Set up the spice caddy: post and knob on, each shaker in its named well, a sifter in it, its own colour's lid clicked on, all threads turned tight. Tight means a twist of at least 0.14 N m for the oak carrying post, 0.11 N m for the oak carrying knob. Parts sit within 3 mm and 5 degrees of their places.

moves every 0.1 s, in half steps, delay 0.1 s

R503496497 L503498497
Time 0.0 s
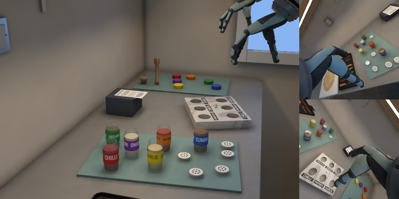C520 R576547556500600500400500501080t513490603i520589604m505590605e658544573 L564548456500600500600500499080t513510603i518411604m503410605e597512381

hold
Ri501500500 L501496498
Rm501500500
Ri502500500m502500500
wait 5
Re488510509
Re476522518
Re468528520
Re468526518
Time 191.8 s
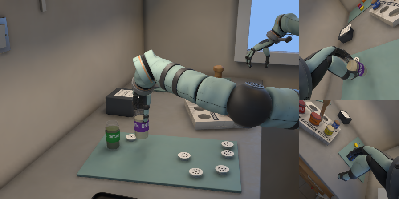C520 R617594616500600500401500515054t513506605i520572605m505573605e709570596 L497600494500600500536500407037t513487604i520438605m505437605e553563418

L566480580500492500500
L566484580502494500500
L565486579502494500500
L566486580500494500500
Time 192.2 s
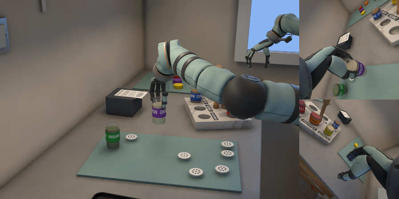C520 R617594616500600500401500515054t513506605i520572605m505573605e709570596 L510596512500600500541500409036t513487604i521438605m505437605e552560424

L566488580500494500500
L566492580e497490563
L566494580502496500500
L565496579
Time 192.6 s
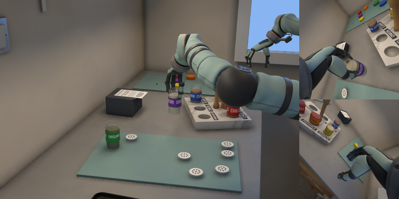C520 R617594616500600500401500515054t513506605i520572605m505573605e709570596 L524595531500600500545500411036t513487604i521438605m505437605e550559435

L565504579500498500500
L565510579500498500500
L563518577502496500500
L562522573
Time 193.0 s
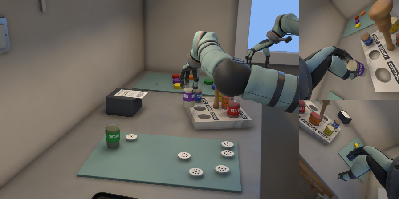C520 R617594616500600500401500515054t513506605i520572605m505573605e709570596 L536597546501600500547499412036t513487604i521438605m505437605e551558451

L555524563500498502500
L540520546500498502500
L525512527502498500500
hold
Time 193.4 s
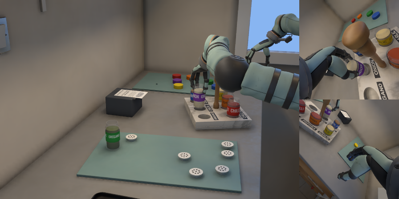C520 R617594616500600500401500515054t513506605i520572605m505573605e709569596 L548603562500600500549500413036t513487604i521438605m505437605e555560465

hold
hold
L501496498
hold
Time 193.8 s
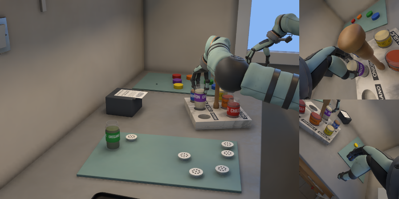C520 R617594616500600500401500515054t513506605i520572605m505573605e709569596 L549603562500600501549500413036t513487604i521438605m505437605e555560466

L500500498
L499506496
L499516496e501504504
L500522498e501506504
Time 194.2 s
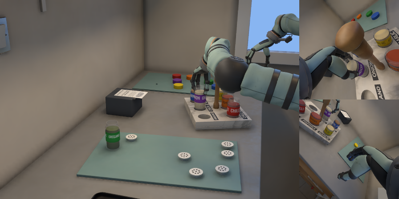C520 R617594616500600500401500515054t513506605i520572605m505573605e709570596 L549605562501600501549500413036t513487604i521438605m505437605e555561466

L501522498e500514506
L501518496
hold
hold
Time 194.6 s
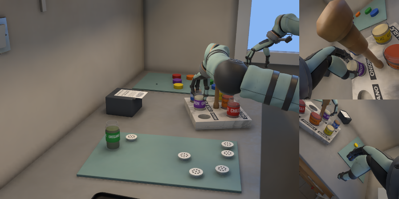C520 R617594616500600500401500515054t513506605i520572605m505573605e709570596 L549610562500600501549500413036t513487604i521438605m505437605e555562467

hold
L501496498
hold
hold
L501496496
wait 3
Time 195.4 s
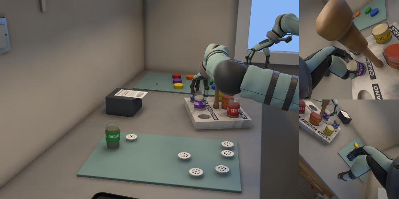C520 R617594616500600500401500515054t513506605i520572605m505573605e709570596 L549610562500600501549500413036t513487604i521438605m505437605e554562466

Lt500489498i499505499m500505498
L500496498500502500500t499500500i500501500m500501500
Lt500501500i500499500m500499500
L501494498t500501500i500498500m500498500
L501480496t500501500i500497500m500497500
L501462496t500502500i500497500m500497500
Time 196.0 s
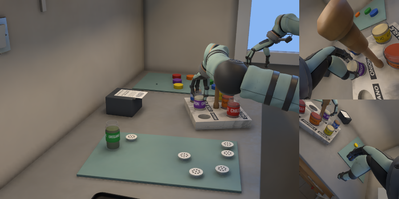C520 R617594616500600500401500515054t513506605i520572605m505573605e709570596 L548609562501600500548500412040t513489605i521437605m505435605e554562466

L501454498500498500500t500508500i500491500m500492500
L499458494500494500500t500506500
L486464485500486500500
L468470471500478500500t500501500i499497500
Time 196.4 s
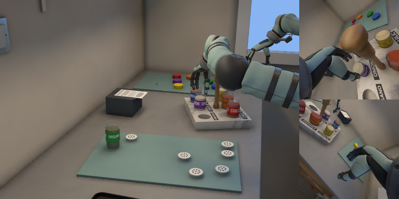C520 R617594616500600500401500515054t513506605i520572605m505573605e709570596 L548601562501600501550500413053t513494605i521429605m505429605e555558466

L447476453500476500500
L431482439500478500500
L423486431500482500500
L421488431499486502500
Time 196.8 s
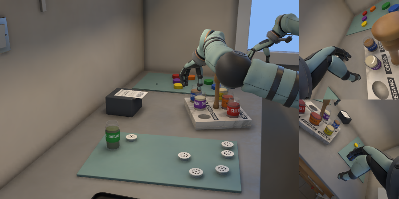C520 R617594616500600500401500515054t513506605i520572605m505573605e709570596 L539597555501600501562500422056t513495605i520426605m505427605e554556459

L421492433499488502500
L423494433500490500500
L423494433500490500500e495504462
L423494433500490500500e496504468
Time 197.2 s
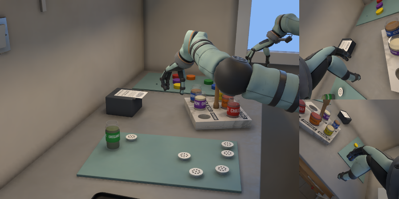C520 R617594616500600500401500515054t513506605i520572605m505573605e709570596 L520595538500600501571500429056t513495605i520426605m505427605e551557448

L423494433500492500500e497506472
L423498433500494500500
L423500433500496502500
L423502433499496502500
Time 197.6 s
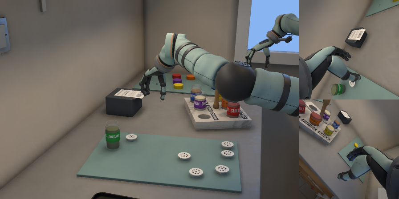C520 R617594616500600500401500515054t513506605i520572605m505573605e709570596 L505595525501600501574500433056t513495605i520426605m505427605e550557440

L425504432498496500500
L427506432500496500500
L429510431500494502500
L434512434
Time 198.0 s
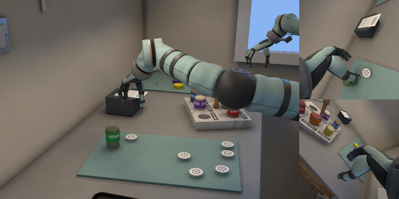C520 R617594616500600500401500515054t513506605i520572605m505573605e709570596 L485596509501600500577500436056t513495605i520426605m505427605e550561436

L448508447500496502500
L466506461
L484502479
hold
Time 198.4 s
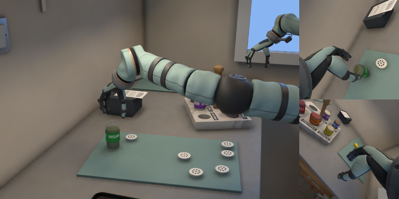C520 R617594616500600500401500515054t513506605i520572605m505573605e709570596 L473599497500600501578500438056t513495605i520426605m505427605e549564437

L504496499
hold
hold
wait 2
L504494501
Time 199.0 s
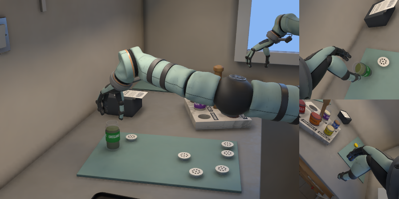C520 R617594616500600500401500515054t513506605i520572605m505573605e709570596 L472600496500600501578500438056t513495605i520426605m505427605e549564437

hold
hold
hold
L504510499
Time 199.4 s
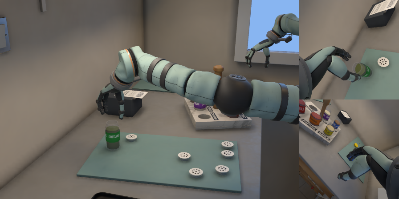C520 R617594616500600500401500515054t513506605i520572605m505573605e709570596 L472599496500600501578501438056t513495605i520426605m505427605e549564437

L504526501
L504536499
L503538497
L503534497e499508504
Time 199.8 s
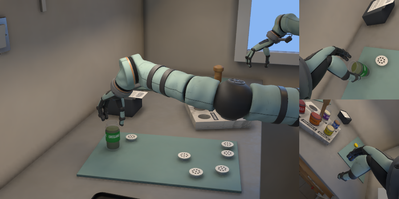C520 R617594616500600500401500515054t513506605i520572605m505573605e709570596 L473605497500600501578500438056t513495605i520426605m505427605e549567437

L504526499e500508506
L504510499
hold
L504496499
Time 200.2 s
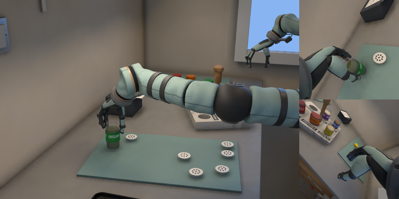C520 R617594616500600500401500515054t513506605i520572605m505573605e709570596 L473611497500600501578501438056t513495605i520426605m505427605e549568436

hold
Lt500497500i500502500m500503500
Lt500492500i500508500m500508500
Lt500488500i500511500m500512500
Lt500489500i500511500m500511500
Lt500499500i500499500m500500499
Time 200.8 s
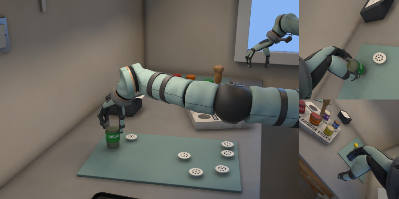C520 R617594616500600500401500515054t513506605i520572605m505573605e709570596 L473611497500600501578501438044t513489605i520433606m505433605e549568436

Lt500494499i500499500m500502499
Lt501486497i499503499m500505498
Lt501482497i499507499m500508498
Lm500509498
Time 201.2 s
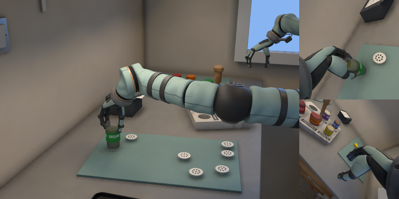C520 R617594616500600500401500515054t513506605i520572605m505573605e709570596 L473611497500600501578500438038t513485604i520435605m505434605e549568436

Lt501481496i500511498m500514497
L504492499
L504476499
L509458502t500480495
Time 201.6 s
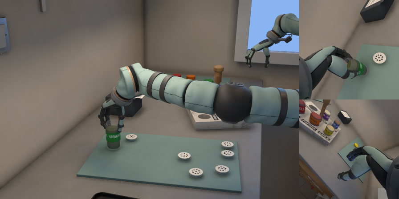C520 R617594616500600500401500515054t513506605i520572605m505573605e709570596 L473611497500600501578500438036t513485604i520436605m505435605e549568436

L526448512500502500500
L547446523
L566452535500504500500
L583462543500504500500
